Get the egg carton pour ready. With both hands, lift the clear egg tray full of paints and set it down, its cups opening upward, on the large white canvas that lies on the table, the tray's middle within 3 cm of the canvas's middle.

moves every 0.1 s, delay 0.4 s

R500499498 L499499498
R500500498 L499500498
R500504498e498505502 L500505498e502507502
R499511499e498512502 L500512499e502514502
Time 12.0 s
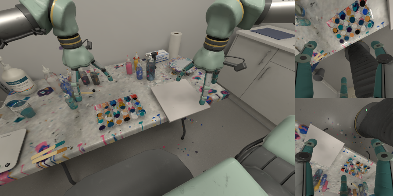C546 R551575338500600500408500460142t500418647i571541647m429541647e614513305 L444576342500600500592500540142t500582647i571459647m429459647e405525284

R499519499e498520502 L500519499e502522502
R499525499e498525502 L499525499e502527502
R500530499e498528503 L499530498e500531502
R500529498e499527503 L500530498e500530502
R500524498e498524502 L500524498e501526501
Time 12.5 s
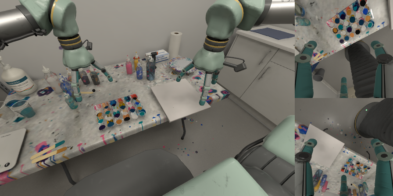C546 R551576338500600500408500460142t500418647i571541647m429541647e614513306 L444576342500600500592500540142t500582647i571459647m429459647e405526284

R499521498e498523501 L500521498e502523501
R499522498e498524501 L500522498e502524501
R499524499e498525502 L499524498e502526501
R500525499e498526502 L499525499e502527502
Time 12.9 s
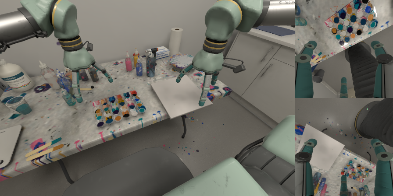C546 R551577338500600500408500460142t500418647i571541647m429541647e614514306 L444578342500600500592500540142t500582647i571459647m429459647e404527284

R500523499e498525502 L499524499e502527501
R500523498e498525501 L500524499e502527501
R499524498e498526502 L500525498e502527501
R499526498e498527502 L500526498e501528501
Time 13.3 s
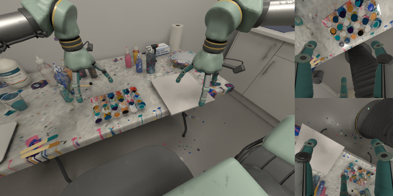C546 R551577338500600500408500460142t500418647i571541647m429541647e614514306 L444578342500600500592500540142t500582647i571459647m429459647e405526284

R499526499e498527502 L499526498e501528501
R500525499e498526501 L499525499e501528501
R500525499e498526501 L499525499e502528501
R500523499e498526501 L500523499e502527501
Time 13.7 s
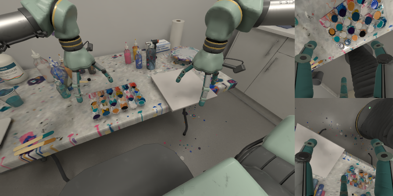C546 R551577338500600500408500460142t500418647i571541647m429541647e614514306 L444578342500600500592500540142t500582647i571459647m429459647e405526284

R500518499e498524500 L500519498e503524501
R499511499e498515500 L500511498
Re498507501
R499500498
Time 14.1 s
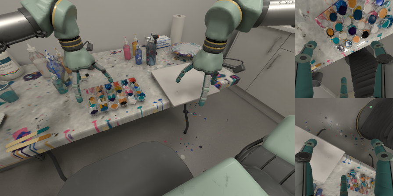C546 R551577338500600500408500460142t500418647i571541647m429541647e614515306 L444577343500600500592500540142t500582647i571459647m429459647e405527284

hold
hold
hold
hold
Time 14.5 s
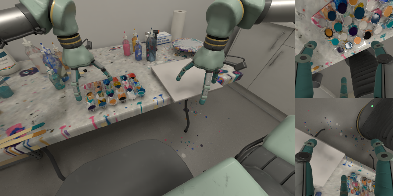C546 R551575338500600500408500460142t500418647i571541647m429541647e613513306 L444575342500600500592500540142t500582647i571459647m429459647e405525284

R499499499500499500500t500507500i494496500m506496500 Lt500492500i493504500m507504500
R498499500500496500500t500512500i490494500m510494500 Lt500488500i489506500m511506500
R495498502500490502500t500511500i490494500m510494500 L497499498501500498500t500489500i490506500m510506500
R492498504499482503500t500509499i491495499m509495499 L495498498502500497500t500491500i491505500m509505500
R486498508499471505500t500506500i491495500m509495500 L492498497503500495500t500494500i490506500m510506500
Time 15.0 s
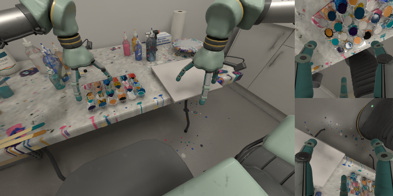C546 R551575338500600500408500460142t500418647i571541647m429541647e613513306 L444576342500600500592500540142t500582647i571459647m429459647e405525284

R480498512499461507500t500505500i490495500m510495500 L490497496503500493500t500495500i490506500m510506500
R475498516500453511500t500506500i491495500m509495500 L487498495504500490500t500495500i491505500m509505500
R471498518501449514500t500507500i496498500m504498500e486506519 L485498494505500488500t500493500i496502500m504502500
R469498520502447516500t500508500i496498500m504498500e486510521 L484500494506500487500t500492500i497502500m503502500
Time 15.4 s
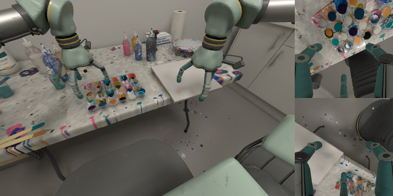C546 R549575340497600498417497444115t500433647i557532647m444532647e612512307 L443575342503600502592497540115t500567647i556467647m444467647e403526283

R468499521504446518500t500501500i499499500m501499500 L483502494506500486500t500499500i499501500m501501500
R467501522506446519500t500503500i489493499m511493499 L484503494506500486500t500497500i489506499m511506499
R467502521508447521500t500500499i499499500m501499500 L484505494506500485500t500500499i499501500m501501500
R467503521511448522500t500502500i498499500m502499500 L485506495507500485500t500497500i497502500m503502500
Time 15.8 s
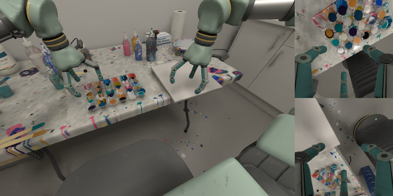C546 R541575345487599494454489412100t500440647i549529647m451529647e609512311 L440575341513599506591486540099t500560647i549472647m451472647e396529280

R468504521513449523500t500503500i504503500m496503500e485520523 L485508495507500485500t500497500i504498500m496498500
R468505521515450524500e484522523 L486509495507500485500i503498500m497498500
R468506521517451525500i502501500m498501500e481518522 L487511495506500485500
R468508521519452526500e478511519 L489512495506500485500
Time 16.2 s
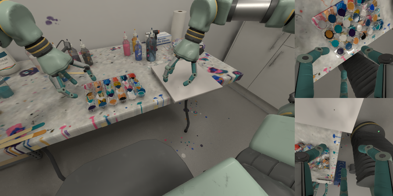C546 R528575353469594486525494403091t500443646i545526647m455526647e603517319 L434577340532594514586465538090t500557647i544475647m456475647e384540271

R468510520521454526500e474505518 L490513496506500485500
R469512520523455526500e472504518 L491513496506500486500
R471514519525457526500e473508518 L493514497506500487500
R475516516526460525500e476511517 L494513497505500488500
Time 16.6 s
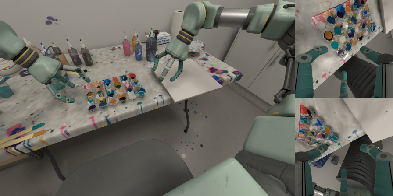C546 R518577360455587480568519429092t500445647i547527647m453527647e599522325 L431580339545587520580450535092t500555647i547473647m453473647e378547266

R480517513526464523500e479513515 L496512498505500490500
R485515509523470519500e483512512 L497508498503500492500
R490512506519477515500e487509509 L499506498502500495500
R495507503512485509500e491507506 L499503498501500497500
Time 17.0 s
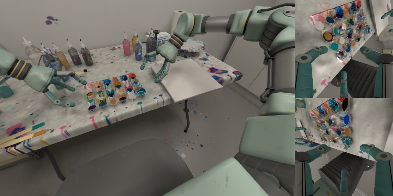C546 R507581367442577474581555480093t500446647i547527647m453527647e591524330 L429584338559577526570436531093t500555647i547473647m453473647e374558259

R498504500507492505500e494504504
hold
hold
R500498499
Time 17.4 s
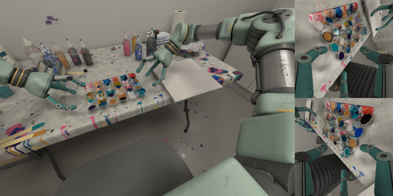C546 R502587370435570471566571524093t500446647i547527647m453527647e585528335 L428588338566570529564428528093t500554647i547473647m453473647e372565255

hold
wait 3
R500497498 L501498498
L501497498
hold
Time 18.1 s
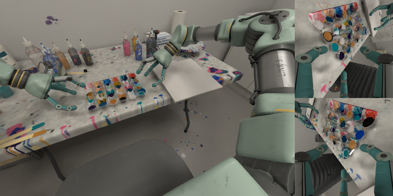C546 R501587370434570471564572528093t500446647i547527647m453527647e584528335 L428588338566570529564428528093t500554647i547473647m453473647e372566255

hold
hold
R500503497 L501504499
R499509496 L502509499
R497517495500500501500e495506504 L504517499
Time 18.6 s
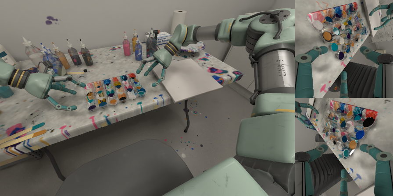C546 R501587370434570471564572528093t500446647i547527647m453527647e584528335 L428587338566570529564428528093t500554647i547473647m453473647e372565255

R495523495e492508506 L505522500
R492526495e489508507 L508525501501500500500
R490525494e489510507 L510525502
R488519493 L513520504
R487513492 L514513505
